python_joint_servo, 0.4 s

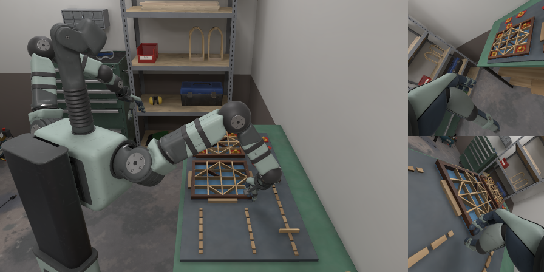R joints 136 39 -40 99 -48 -21 -81, 414 -436 72, 5 -2 -100, 69 72 2, 17, tips 12 24 104, 20 54 105, 5 54 105, -8 34 55. L joints 161 24 27 124 35 -4 -6, 483 183 253, 0 0 -100, -100 0 0, 81, tips 13 10 103, 18 -89 104, 3 -89 105, -11 -90 102. Torso joints 710. Base. Camera -457 -706 834, 76 43 -48, 49 -87 1
right.servo_j([2.379, 0.684, -0.707, 1.726, -0.842, -0.375, -1.412])
right.gripper.move(0.017)
right.move_thumb(0.012, 0.024, 0.104)
right.move_index(0.020, 0.054, 0.105)
right.move_middle(0.005, 0.054, 0.105)
right.move_ring(-0.008, 0.034, 0.055)
left.servo_j([2.811, 0.413, 0.472, 2.159, 0.617, -0.073, -0.104])
left.gripper.move(0.081)
left.move_thumb(0.013, 0.010, 0.103)
left.move_index(0.018, -0.089, 0.104)
left.move_middle(0.003, -0.089, 0.105)
left.move_ring(-0.011, -0.090, 0.102)
torso.move(0.710)
base.move(0.000, 0.000, 0.000)

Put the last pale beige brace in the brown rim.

right.servo_j([2.419, 0.898, -0.806, 1.451, -0.872, -0.530, -1.287])
right.move_index(0.020, 0.053, 0.105)
